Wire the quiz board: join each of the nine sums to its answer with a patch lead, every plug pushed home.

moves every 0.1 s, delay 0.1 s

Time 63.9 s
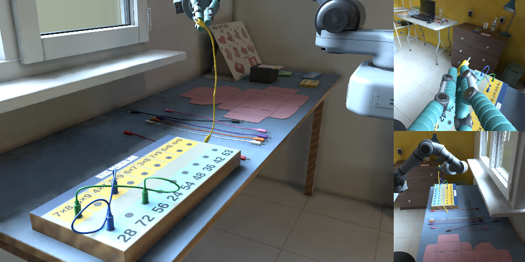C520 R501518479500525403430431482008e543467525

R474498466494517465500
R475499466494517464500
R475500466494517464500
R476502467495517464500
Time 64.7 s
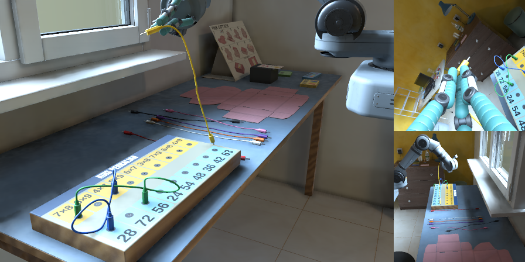C520 R479519449473522406411532533008e540463501

R483528481498520465500
R487533485499521465500
R489539489499521465500
R490544492500522466500
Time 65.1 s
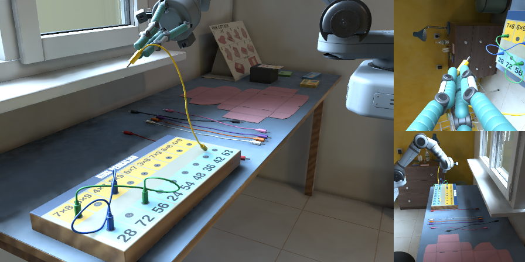C520 R472531440463536414453573551008e539462491

R491551495501523468500
R493557495501523471500
R493562496501520477500
R493563497501515483500
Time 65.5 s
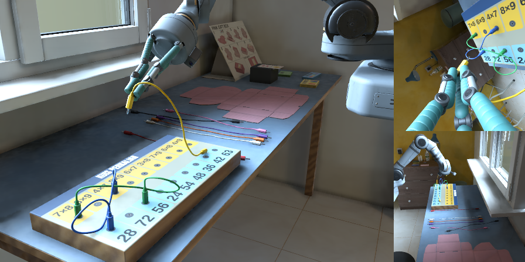C520 R468553437459555427510582556007e535466483

R495560498501510490500
R497553499502505496500
R499540500502502499500
R499524500
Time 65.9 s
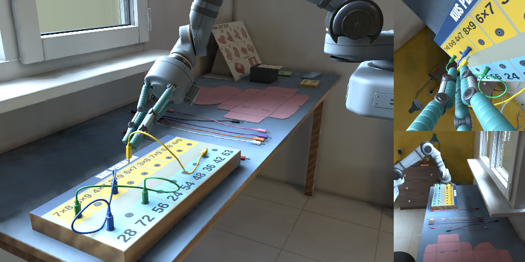C520 R467578436458563434533578553007e524480480

R500511501
hold
hold
hold
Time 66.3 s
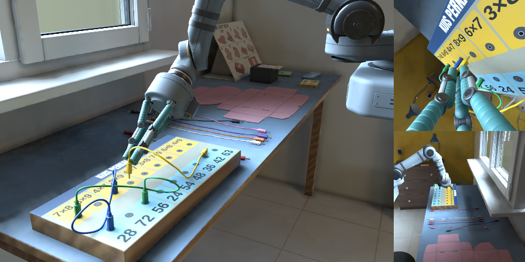C520 R466585436458563435534577553007e522484480

R501502501499500497500
R501504502498500495500
R500505501
R500504498
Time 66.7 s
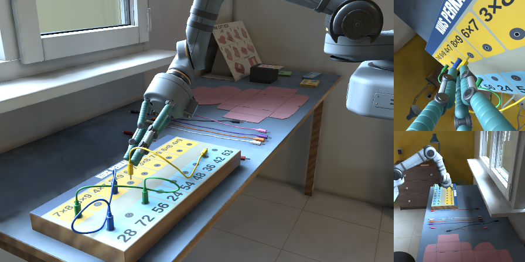C520 R467586436460564434537577552007e521485481

R500503497500500500500
R500503498
R500504499
R500505500500500499500
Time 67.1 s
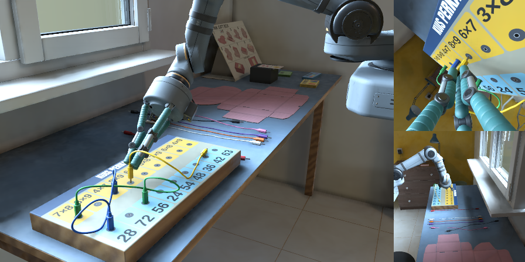C520 R467587435460564434537577552007e520486480

R500504500
hold
R501503500
hold
R501504500
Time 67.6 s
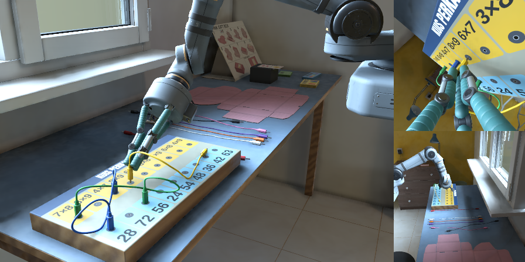C520 R466588436461564434537577552007e520487481

R501507500
R501510500501499499500
R501512500
R501514500502500498500
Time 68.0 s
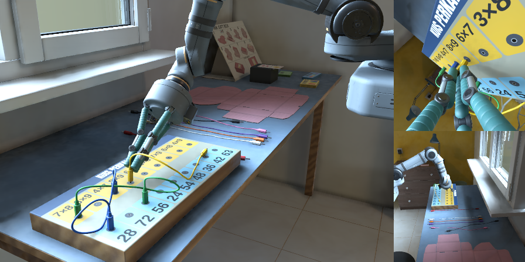C520 R467589436461563433537577552007e520489481

R501515499
R501514499
R502512499502499498500
hold
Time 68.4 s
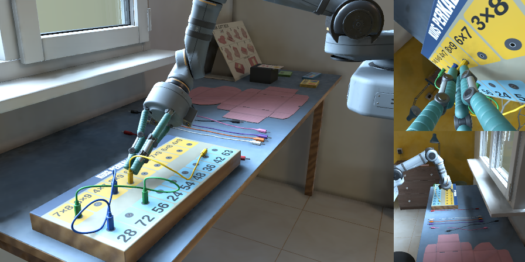C520 R466591436460563433537577551007e519490481

hold
R501506499502499499500
R501501499502500500517
R501500499
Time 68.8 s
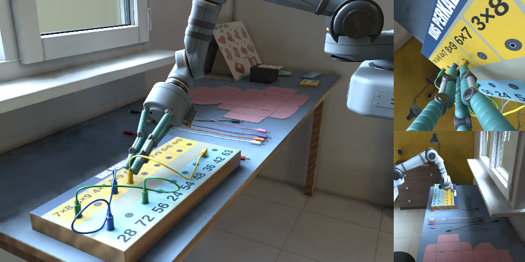C520 R466591436461563433537577551007e519490481

hold
R500499500
hold
hold
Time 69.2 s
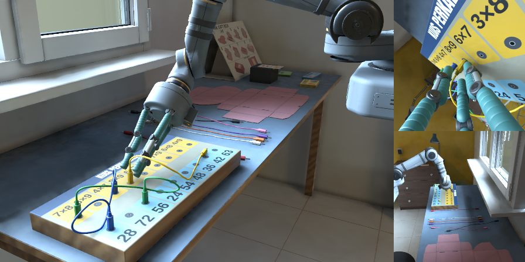C520 R467590435460564434537577552024e519489480

R501499501
R504494507
R508486513500500499500
R511474517505500496500
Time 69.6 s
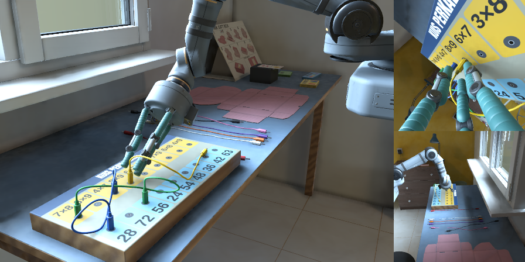C520 R467589437460564434537577552024e520488481

R512466516511498494500
R511465510518492496500
R509470506523486499500
R506477504526479504500
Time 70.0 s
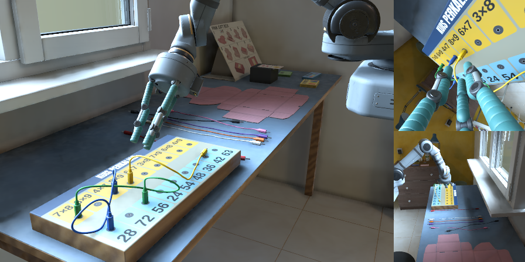C520 R472576443467576443538566565024e529471480

R505484504527473508500
R506489504526470510500
R507492503526469510500
R508494503525467510500
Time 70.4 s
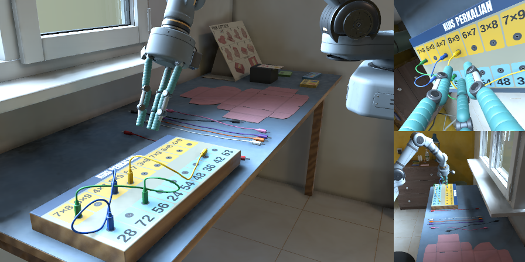C520 R475568445474590465503537593024e538462471

R508496502524466509500
R509498503524466508500
R509499503523466506500
R509500502522465504500
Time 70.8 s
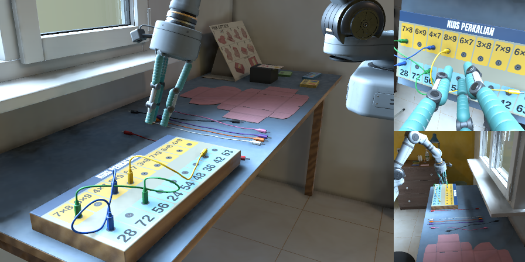C520 R478566446473595486453500588024e544458463

R510502503522464502500
R509503503521465499500
R508503503521465498500
R508504503521465496500
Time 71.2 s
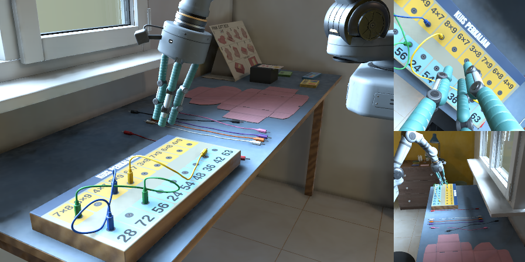C520 R482566448472596502415475547024e547457457

R509504503521466494500
R509504502520466493500
R509504502519465491500
R508504503519466489500
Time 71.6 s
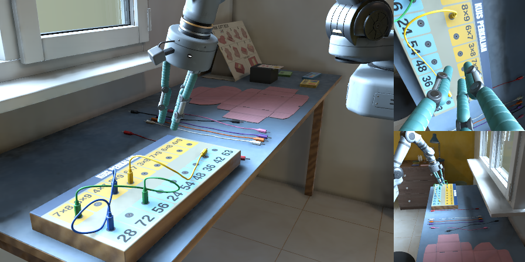C520 R486568449474595517404476489024e547458450

R508504504518466487500
R508505503517467485500
R508505503517467484500
R508505503516467483500
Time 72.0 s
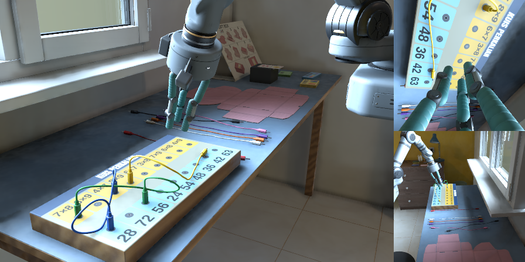C520 R490570450479593531421503438024e545461445

R508505503515468481500
R508505503514468479500
R508505503512468478500
R508505503511468477500
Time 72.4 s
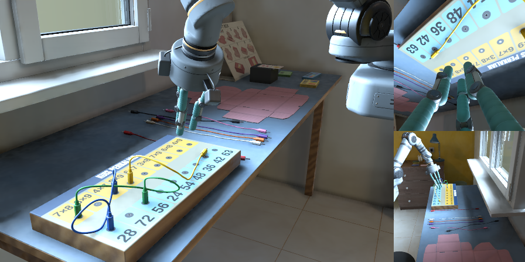C520 R494572451486589544466537414024e542466440

R507505504511468476500
R507506503510469474500
R508507503509470473500
R508508505507470473500
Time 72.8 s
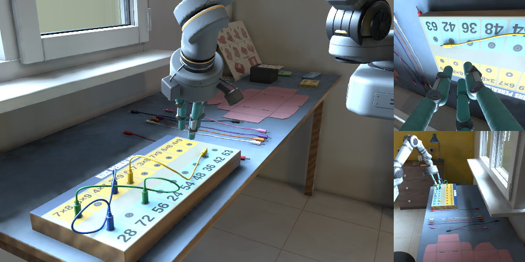C520 R497574453494584553525553419024e538471436

R509509507506470473500
R510512509505474474500
R511515510504479478500
R508516510502487487500
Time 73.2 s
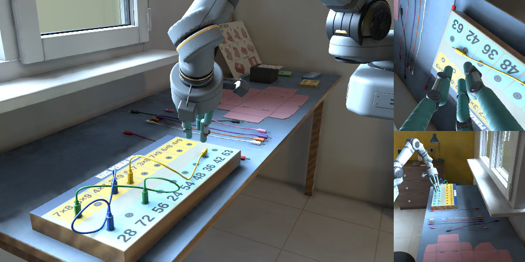C520 R501579456502580561574539446024e535477433

R505513509501495495500
R502507505
R501503502
hold
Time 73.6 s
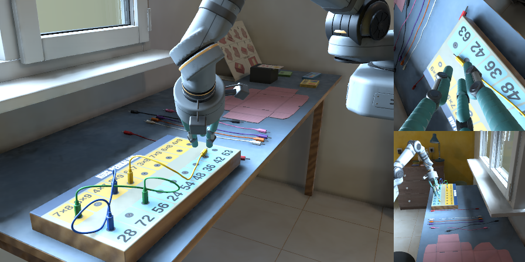C520 R503584460504578563584531456024e532481433

hold
R500508504500501500500
R500517507500502501500
R499519510500503501500
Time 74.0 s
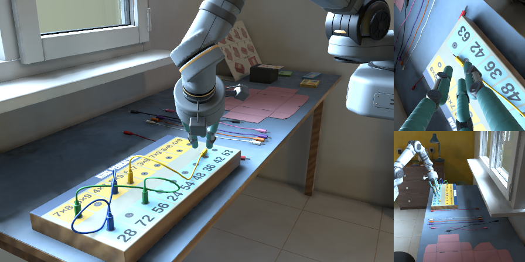C520 R504586460504578563584531456024e532482433

R500516510
R501511507
R501506504499500500500
R500504503
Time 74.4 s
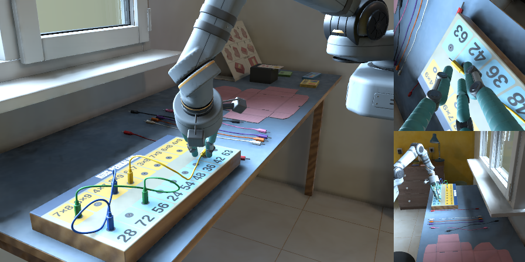C520 R504593464506578563583532453024e528486434

R500504503
hold
hold
hold
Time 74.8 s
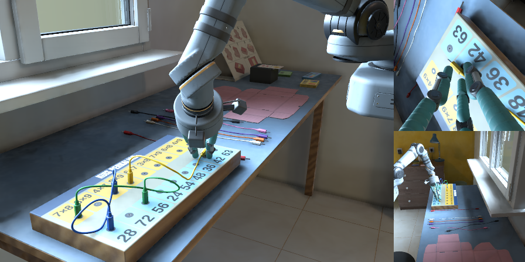C520 R504593465506578562583531453024e528487435

hold
R500503502500500500490
R500504502500500500490
R499504502501500500478
hold
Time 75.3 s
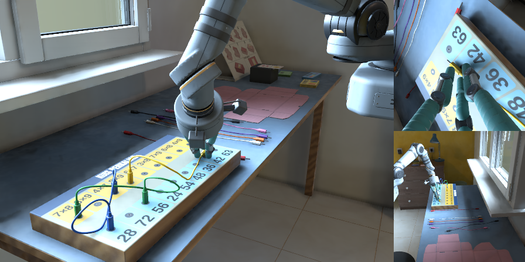C520 R504594465506578562583531453014e528487435

hold
hold
hold
hold
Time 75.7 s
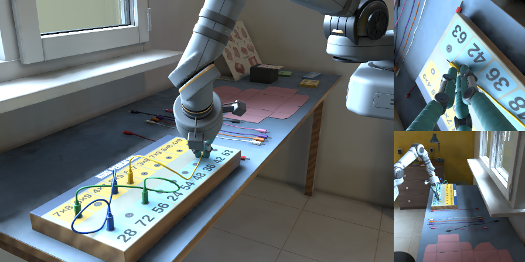C520 R504594465506578563583531453008e528488435

hold
R499491498
R496480493499501502500
R491467482496506507500
